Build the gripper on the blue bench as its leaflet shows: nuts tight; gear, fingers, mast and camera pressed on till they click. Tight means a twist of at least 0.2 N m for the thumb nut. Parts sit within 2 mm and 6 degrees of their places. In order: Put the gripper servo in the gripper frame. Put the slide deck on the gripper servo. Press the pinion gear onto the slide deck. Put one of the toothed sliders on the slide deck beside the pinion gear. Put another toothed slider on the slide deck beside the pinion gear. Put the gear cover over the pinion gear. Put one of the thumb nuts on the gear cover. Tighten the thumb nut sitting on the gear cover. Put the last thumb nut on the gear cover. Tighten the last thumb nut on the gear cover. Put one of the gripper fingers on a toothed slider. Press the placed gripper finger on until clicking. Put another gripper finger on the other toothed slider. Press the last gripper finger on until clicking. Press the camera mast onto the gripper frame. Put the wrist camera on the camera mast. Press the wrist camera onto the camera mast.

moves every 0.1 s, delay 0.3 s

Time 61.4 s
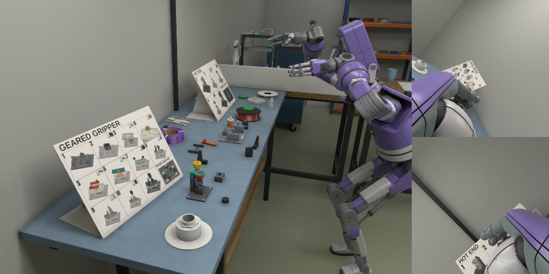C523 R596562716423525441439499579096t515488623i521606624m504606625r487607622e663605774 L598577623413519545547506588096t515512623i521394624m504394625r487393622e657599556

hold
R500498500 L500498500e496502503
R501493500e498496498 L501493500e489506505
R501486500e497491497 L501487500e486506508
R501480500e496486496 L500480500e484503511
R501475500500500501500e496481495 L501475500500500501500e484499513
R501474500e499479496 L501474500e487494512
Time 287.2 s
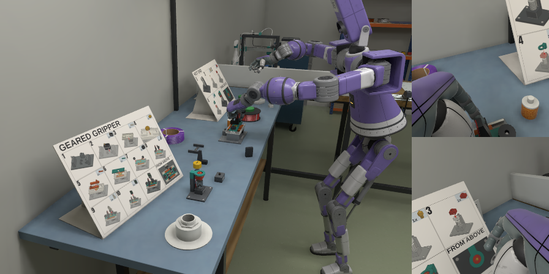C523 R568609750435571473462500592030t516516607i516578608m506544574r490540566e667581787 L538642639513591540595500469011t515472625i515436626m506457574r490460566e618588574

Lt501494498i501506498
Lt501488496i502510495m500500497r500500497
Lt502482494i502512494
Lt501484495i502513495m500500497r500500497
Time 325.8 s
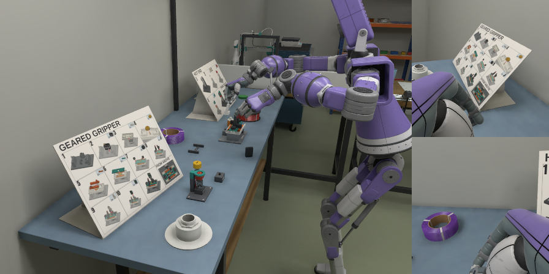C523 R529627652477581446408500540000t516540624i517556625m507545563r490543555e623591714 L534610564444571543561500579016t514475624i515431625m506456574r490460566e620581502

R499516497
R499510499
R500506500
hold
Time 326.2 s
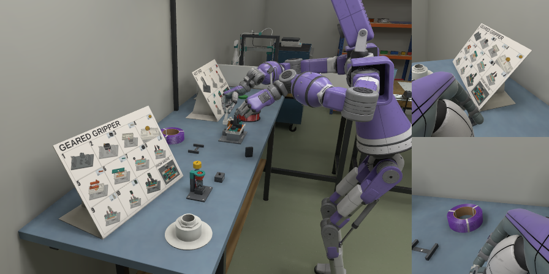C523 R526634639482581444405500531000t516540624i517556625m507545563r490543555e618594705 L534610564444571543561500579016t514475624i515431625m506456574r490460566e620581502

hold
hold
hold
R501500500500502500500
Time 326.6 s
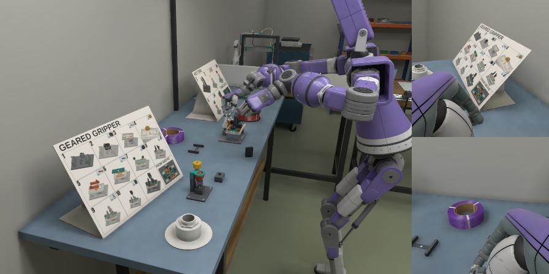C523 R526637639482581444405500530000t516540624i517556625m507545563r490543555e618596705 L534609564444571543561500579016t514475624i515431625m506456574r490460566e620581502

R501501500500504501500t501510497i501488496
R502502500501504502500
R502503500501504502500
R501504500501503501500
hold
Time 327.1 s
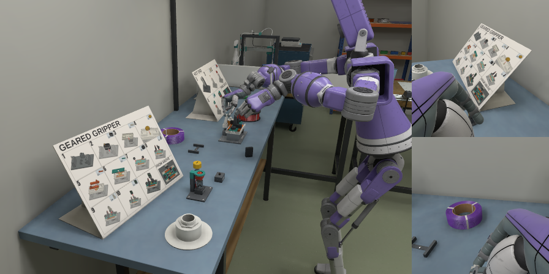C523 R526637639481581445405499532000t516540624i517556625m507545563r490543555e619597705 L534609564444571543561500579016t514475624i515431625m506456574r490460566e620581502

hold
R500501500
hold
hold
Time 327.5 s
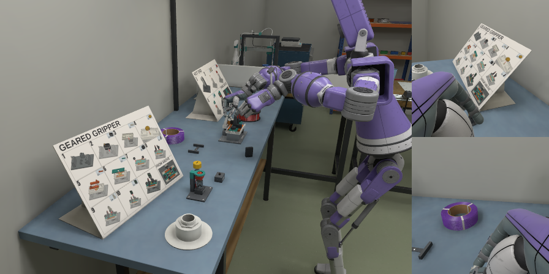C523 R527639639476581447407497537000t516539625i516555625m507545562r490543555e619598705 L534609564444571543561500579016t514475624i515431625m506456574r490460566e620581502

R500500500500499500500
R500500500499498500500
R499502500499498500500
R499503500
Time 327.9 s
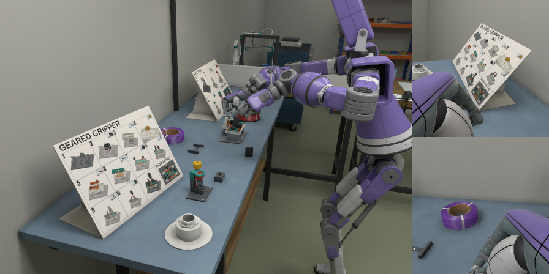C523 R527639639476581447407497537000t516539625i516555625m507545562r490543555e619598705 L534609564444571543561500579016t514475624i515431625m506456574r490460566e620581502

R500505500500499500500
R500506501
R500505501
R500504500
